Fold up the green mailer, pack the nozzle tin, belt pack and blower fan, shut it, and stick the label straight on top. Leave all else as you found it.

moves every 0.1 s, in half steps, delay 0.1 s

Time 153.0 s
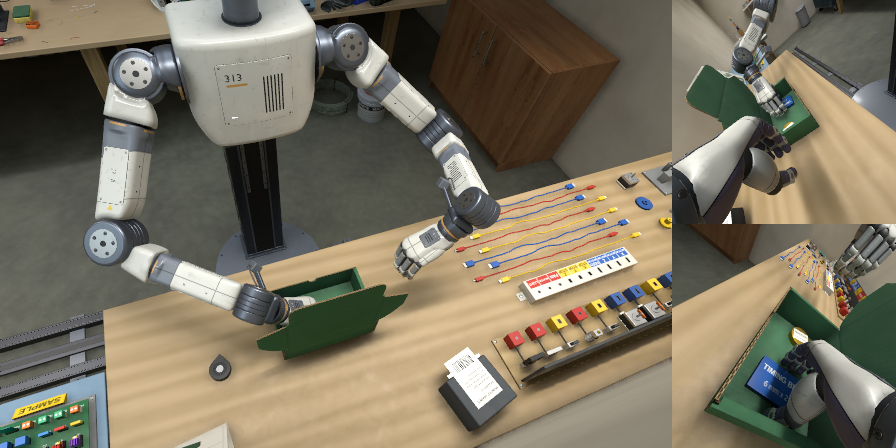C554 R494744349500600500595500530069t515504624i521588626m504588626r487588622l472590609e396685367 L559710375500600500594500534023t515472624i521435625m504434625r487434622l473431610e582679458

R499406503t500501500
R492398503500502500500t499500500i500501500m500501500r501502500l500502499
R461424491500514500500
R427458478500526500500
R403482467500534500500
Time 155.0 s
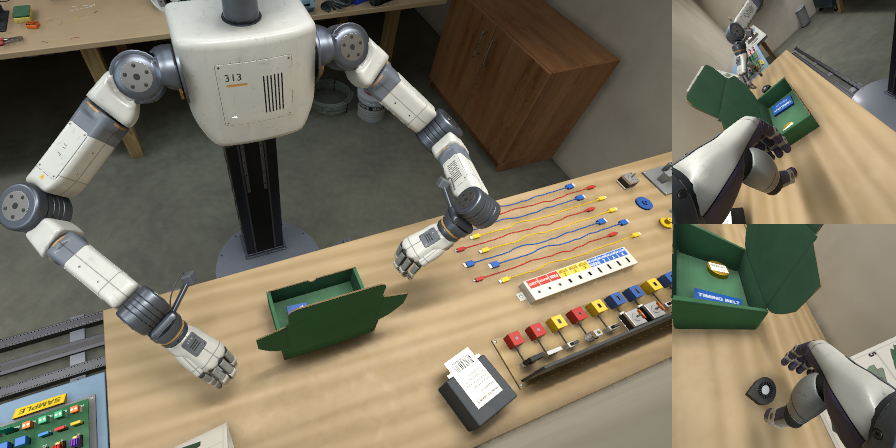C554 R447730319500600500590500457070t515504624i521589626m504589626r488590622l473590609e359671376 L559710375500600500594500534023t515472624i521435625m504434625r487434622l473431610e582679458

R498578501t501508500i500497500m500498499
R499588503t500503500i500499500m500499500
R500562500t500508500i500496500m500497500l500502499
R500534500t500497500i500501500m500500501
Rl500502499
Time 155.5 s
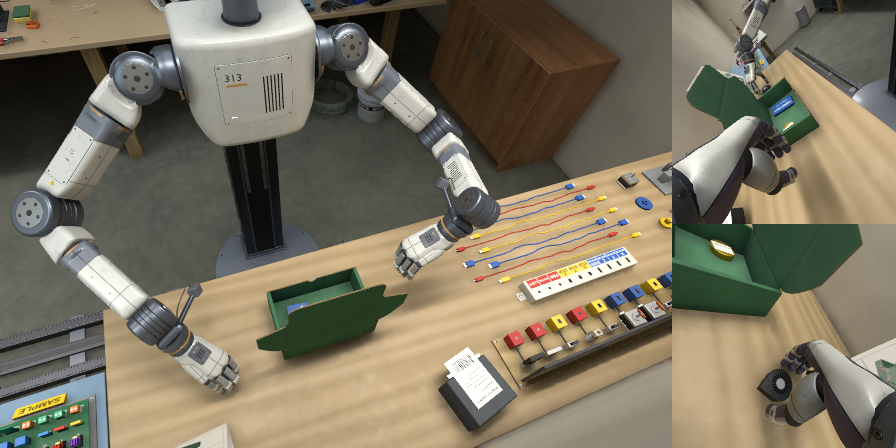C554 R447744319500600500590500457060t515511625i521586626m504587625r488588622l473587610e362676377 L559710375500600500594500534023t515472624i521435625m504434625r487434622l473431610e582679458

Ri500502500m500501500
Rt500506500i500494500m500494500r500494500l499499499
Rt500511500i500489500m500488500r500488500l499493499
Rt500511500i500489500m500488500r500488500
Rt500510500i500488500m500488500r500488500l499495498
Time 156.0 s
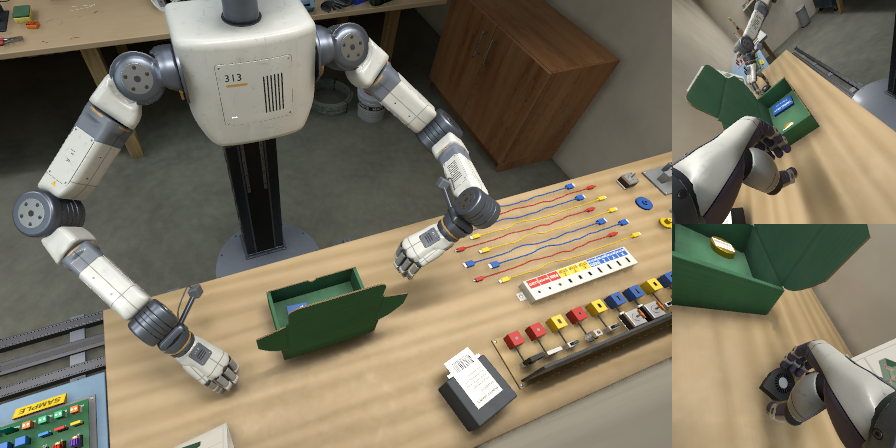C554 R447745319500600500590500457047t515516625i521578626m504577626r488578622l473579610e362677377 L559710375500600500594500534023t515472624i521435625m504434625r487434622l473431610e582679458

Rt500504500i500494500m500494500r500495500l499493499
Rt500502499i500499499m500499499r500496500l500494500
Rt500509498i499498499m500499498
Rt501515497i499495499m500498498
R500494500
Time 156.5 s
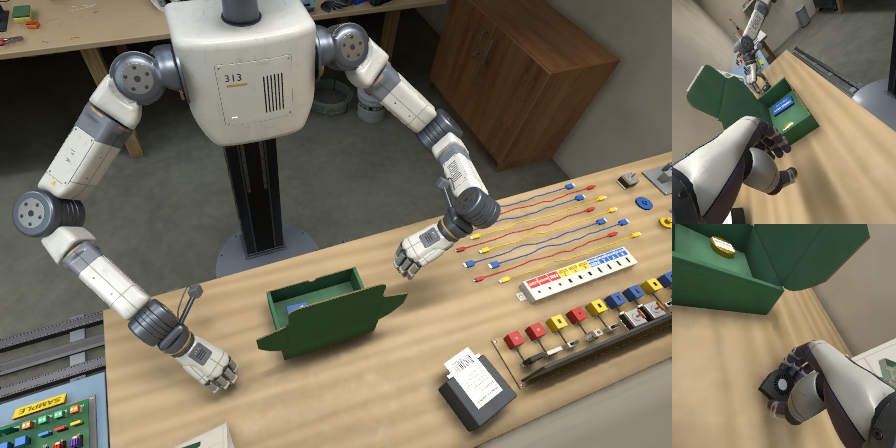C554 R447745319500600500590500457044t515517624i521576625m504576625r488571622l473573609e362677377 L559710375500600500594500534023t515472624i521435625m504434625r487434622l473431610e582679458

R500470500t501514498i500491499m501494499r500498500l500498500
R501442502500502500500m501493499
R507426507500508500500t500513498
R513428520500516500500
R520442532501526502500
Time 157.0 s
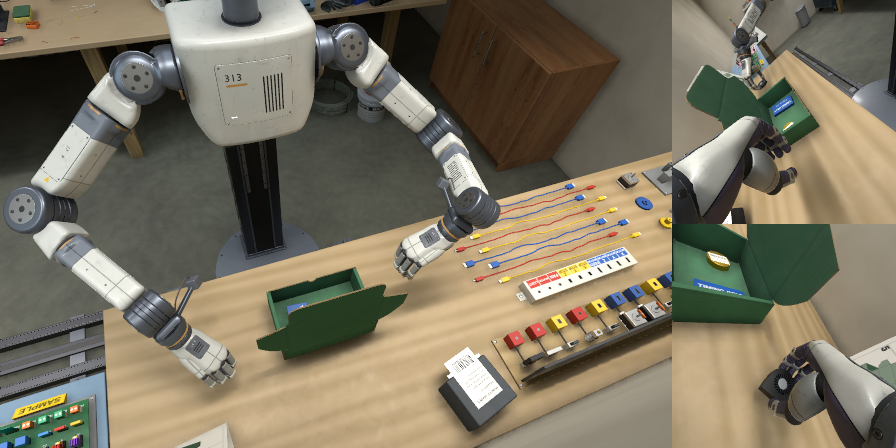C554 R448733321500600500588499452043t515518624i521576626m504575626r488569622l473571609e359673377 L559710375500600500594500534023t515472624i521435625m504434625r487434622l473431610e582679458

R524456542501532502500e494500506
R528468544500536500500e502510506
R528472544500538500500
R529476546502538499500
R529474546502538499500
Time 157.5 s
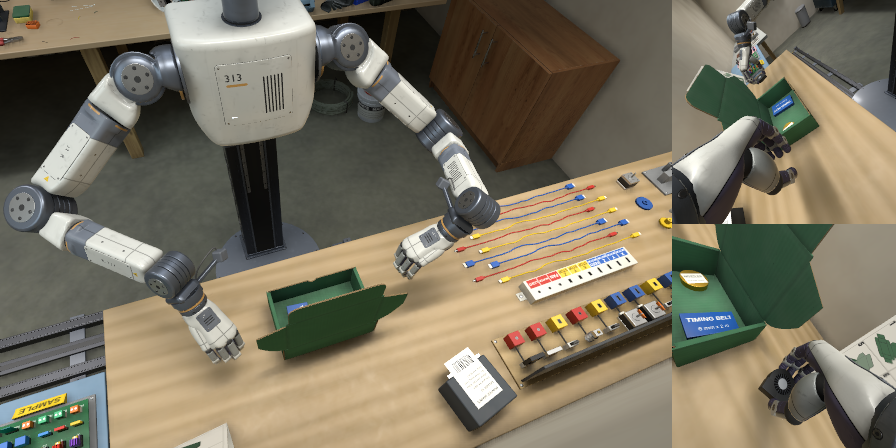C554 R455724331500600500570500429043t515518624i521576626m504575626r488569622l473571609e360676379 L559710375500600500594500534023t515472624i521435625m504434625r487434622l473431610e582679458

R528474544500536500500
R527476542500534500500
R517484527500522500500
R507494512500510500500
hold
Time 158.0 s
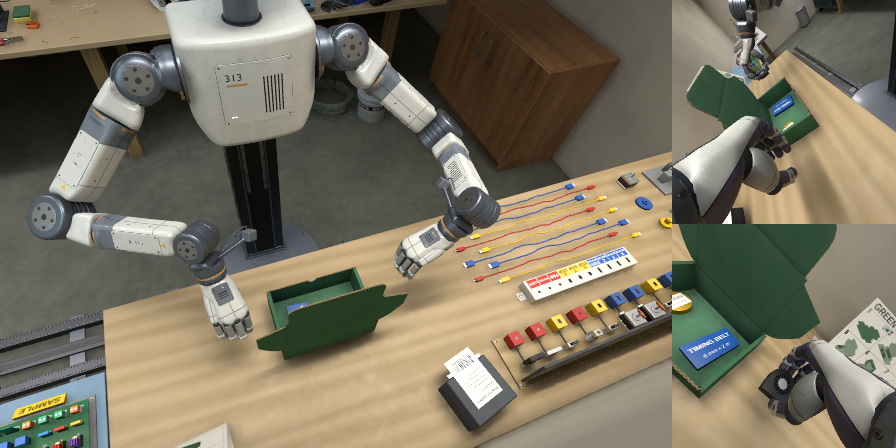C554 R460719339500600500552499415043t515518624i521576626m504575626r488569622l473571609e366682380 L560710375500600500594500534023t515472624i521435625m504434625r487434622l473431610e582679458

hold
hold
R543500515
R583500530
R612500543
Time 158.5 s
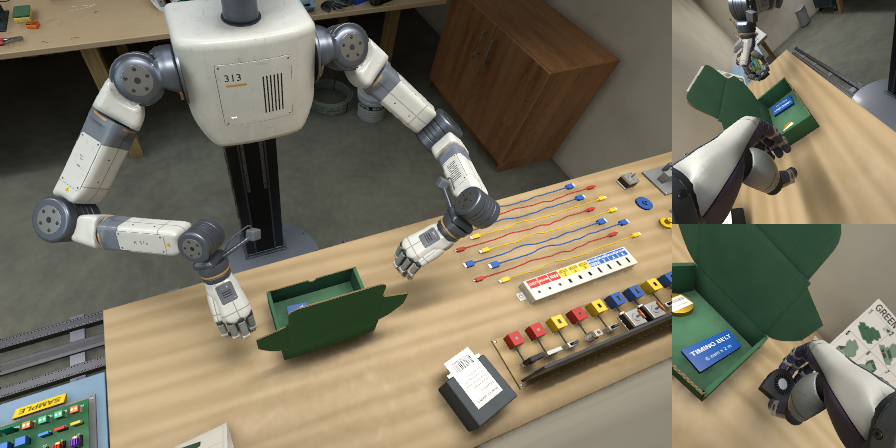C554 R467720342501600500552500415043t515518624i521576626m504575626r488569622l473571609e373686378 L559710375500600500594500534023t515472624i521435625m504434625r487434622l473431610e582679458

R613498540
R612500543e615532487
R609498542500500500500e612522491
R608500543e612518498
R607506541e609516507
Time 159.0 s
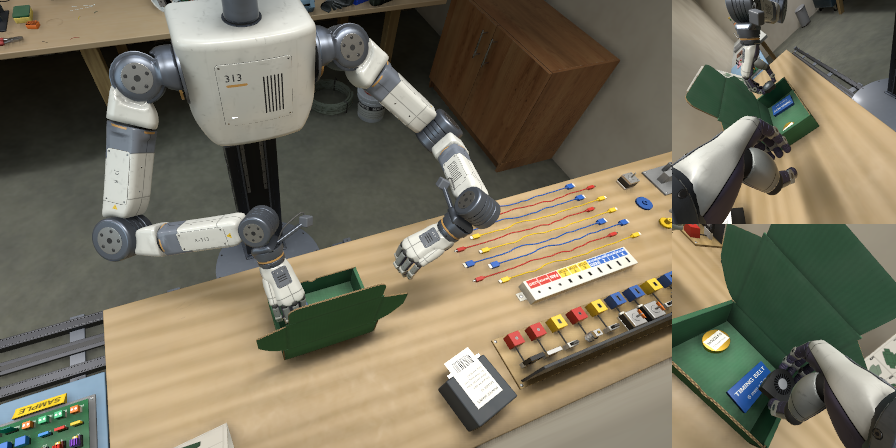C554 R494719352500600500552500415043t515518624i521576626m504575626r488569622l473571609e401694376 L559710375500600500594500534023t515472624i521435625m504434625r487434622l473431610e582679458

R592534534e586516517
R571564526e558518525
R540592515e524522530
R514602508e501522528
R501590502
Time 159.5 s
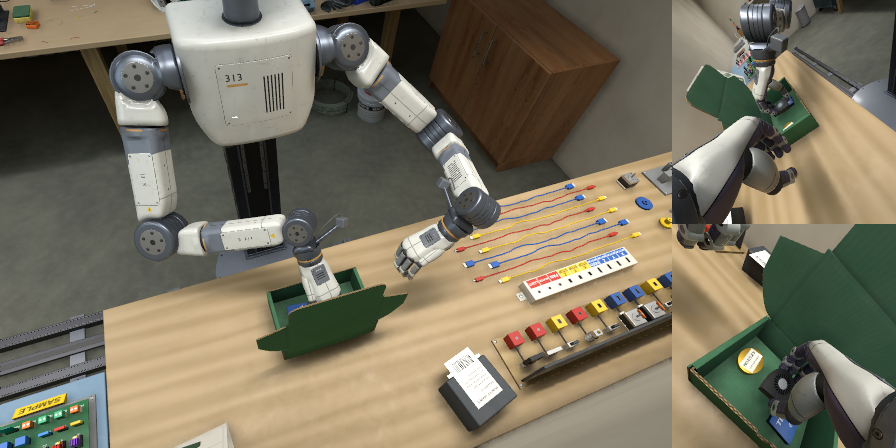C554 R509735358500600500552500415043t515518624i521576626m504575626r488569622l473571609e414698381 L560710375500600500594500534023t515472624i521435625m504434625r487434622l473431610e582679458

R497568499t501510499i500494499m500496499
R499534498t500504500i500498500m500498500
R498514501t500499500i500501500m500501500r500501500l500501500
Rt500497500i500504500m500503500r500504500l500504500
Rt500495500i500505500m500505500r500506500l500506500
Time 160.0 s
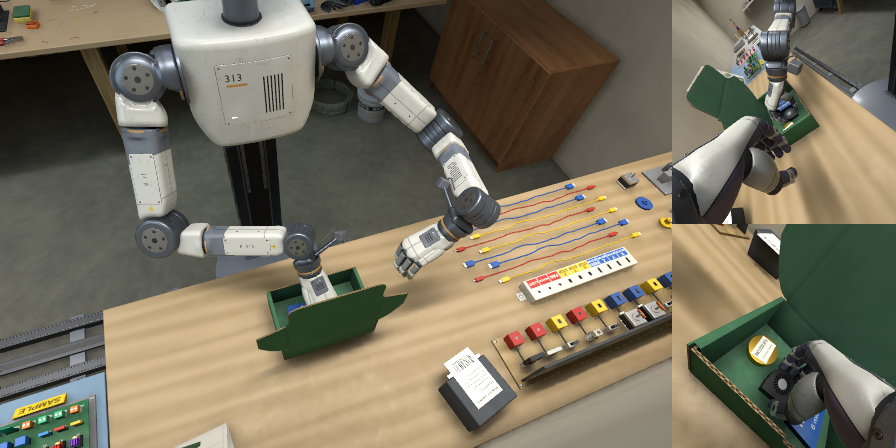C554 R509744358500600500552500415046t515516624i522577626m504576626r488570622l473571609e412700384 L559710375500600500594500534023t515472624i521435625m504434625r487434622l473431610e582679458

Rt500491500i500509500m500510500r500513500l500515500
Rt500493500i500506500m500508500r500513500
Rt500496500
Rm500501500l500503500
hold
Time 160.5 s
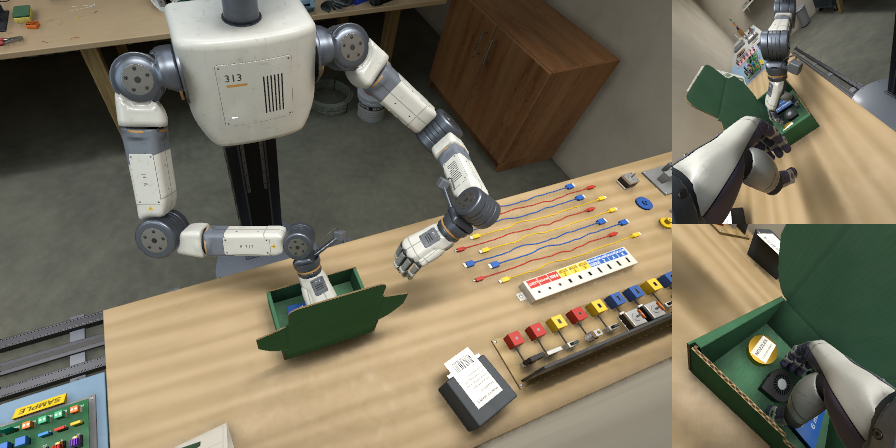C554 R509744358500600500552500415063t515508624i522585626m504586626r488585622l473587609e412700384 L559710375500600500594500534023t515472624i521435625m504434625r487434622l473431610e582679458

R500494500
R500468500
R502438499
R502408499
R502394499t500506500i499495500m500494500r500494500l500495500e516476469
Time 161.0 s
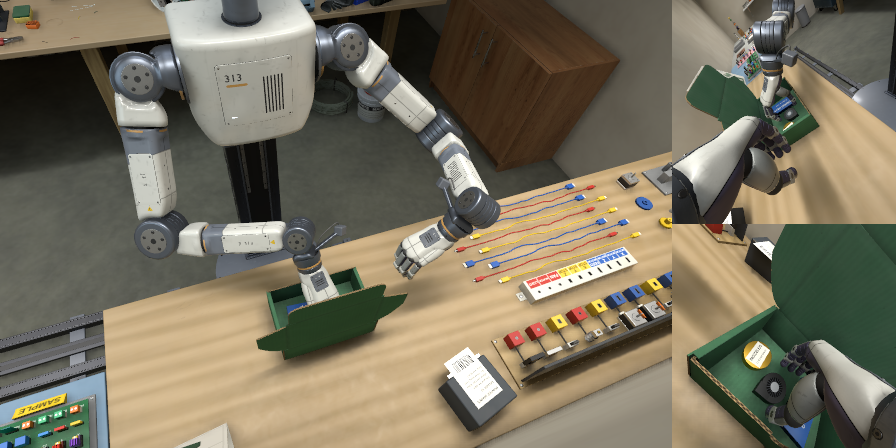C554 R509736358500600500552500415063t515508624i522585626m504586626r488586622l473588609e413700382 L559710375500600500594500534023t515472624i521435625m504434625r487434622l473431610e582679458

R501386494493502497500t500512500i499489500m500488500r500488500l500489500e517472468
R502390489485504495500t500512500i500489500m500487500r500488500e519474469
R503392486481506493500t500511500i500488500m500487500r500488500l500491499e522476474
R505394485479506492500t500509500i500494500m500494500r500494500l500492500e525474472 L493502500
R506394487481506493500t500503500i500494500m500495500r500495500l500496500e528470473 L461508491
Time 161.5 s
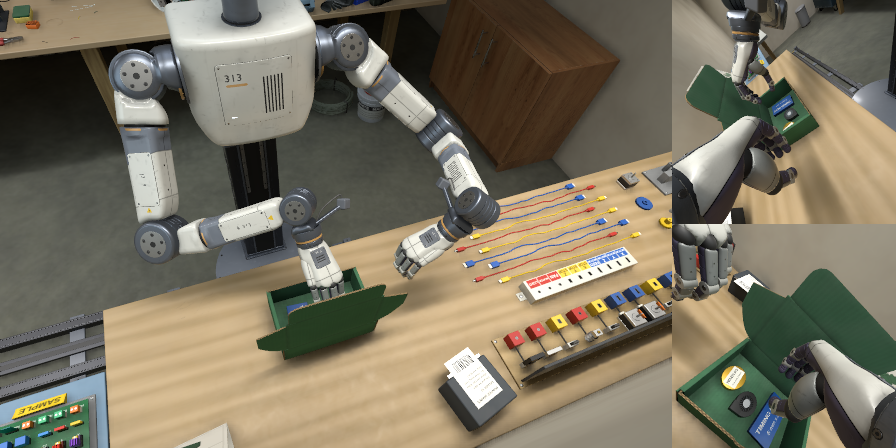C554 R510707355505599488549488414032t515523625i521570626m504569626r488570622l473574609e418692374 L559710375500600500594500534023t515472624i521435625m504434625r487434622l473431610e582679458

R508394486481506493500t500503500l500496500e530466472 L424518484499502498500
R505394485481504493500t500502499i500497499m500498499e532464472 L399522479
R504396481479504492500t500507499i500495499m500498499e531462471 L400528480
R509400473481504493500t500501500i500500499m500500499e533458470 L422550485500502500500
R515408457484504494500i500501500m500501500e530452469 L450568492
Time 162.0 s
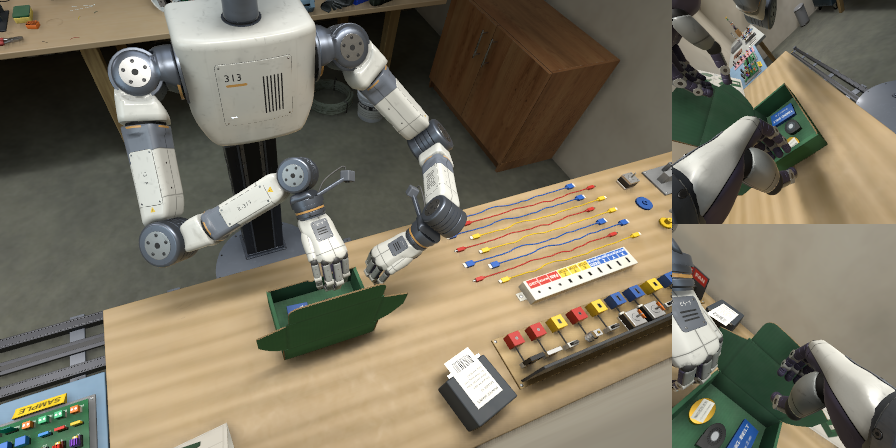C554 R511683351510596473544472415023t515528624i521565625m504566625r488568622l473570609e424686369 L540715371501600500594499533023t515472624i521435625m504434625r487434622l473431610e577685454

R525428435 L478554495
R529448422496502498500 L492524498
R520472442
R507490474
hold
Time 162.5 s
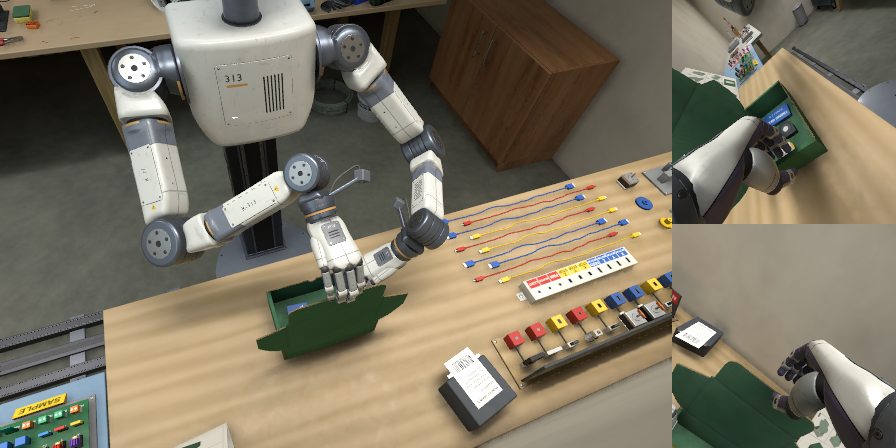C554 R516669337511594468542466416026t515526624i521567625m504568625r488568622l473570609e430676362 L536724370500600500595500533023t515472624i521435625m504434625r487434622l473431610e573689453

hold
hold
hold
R500528500507500503500 L499510503
R500552500512498504500t500505500i500496500m500495500r500494500l500495500 L497520507
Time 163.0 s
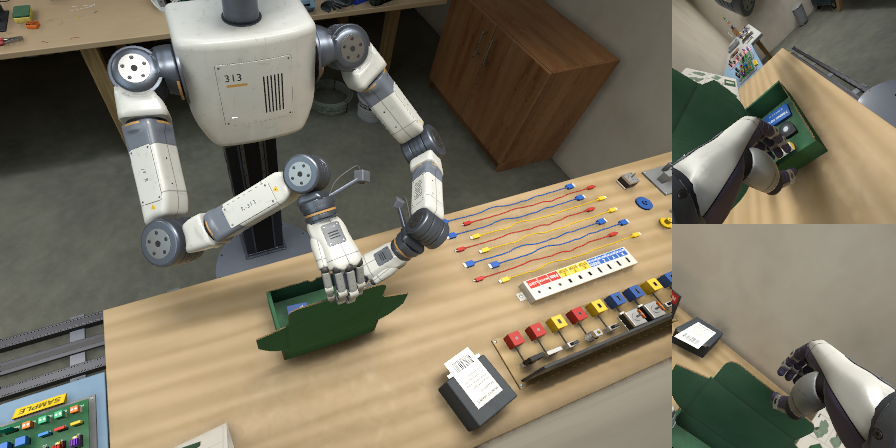C554 R516669336512594468542466416026t515526624i521567625m504568625r488568622l473570609e430676362 L536724370500600500595500533023t515472624i521435625m504434625r487434622l473431610e573689453

R501562497515498505500 L496526509
R501554497513500506500t500505500m500495500r500494500l500495500 L496524509
R501538497510500505500t500504500i500496500m500495500r500494500l500495500 L499516506500498500500
R502524499507500503500t500504500m500495500r500494500l500495500
Rt500504500i500496500m500495500r500494500l500495500 Li500498501
